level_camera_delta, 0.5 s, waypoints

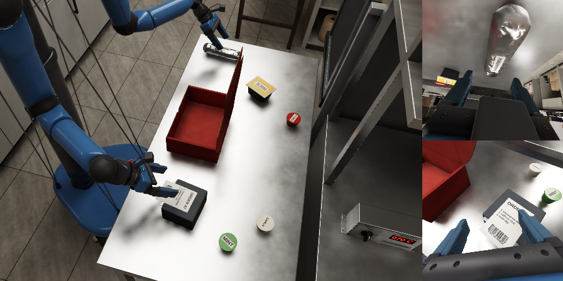R -82 950 528, 73 64 21, 41 -17 -90, 94. L 110 983 1279, 61 76 -21, 32 0 95, 76. Base. Camera 1067, 5 81 59, 100 -6 0

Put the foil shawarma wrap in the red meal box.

R499500499500500500500 L507507496500500500500
